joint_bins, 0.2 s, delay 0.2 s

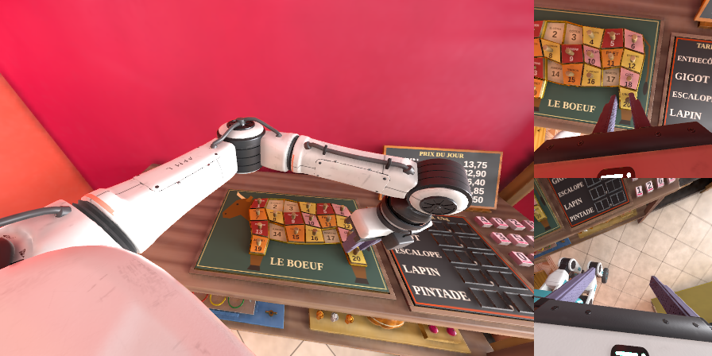R joints -5 115 30 109 -57 103 -149, 335 -383 269, 0 0 -100, 0 -100 0, 128. L joints 89 8 -90 89 77 -99 125, 473 20 57, 18 18 -97, 71 -71 0, 28. Torso joints 266. Base. Head 36 38. Camera 140 50 468, 64 46 -62, 59 -81 0

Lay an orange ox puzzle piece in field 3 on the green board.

128 127 128 128 128 128 128 255 126 159 133 158 133 127 128 56 128 128 128 128 128 128
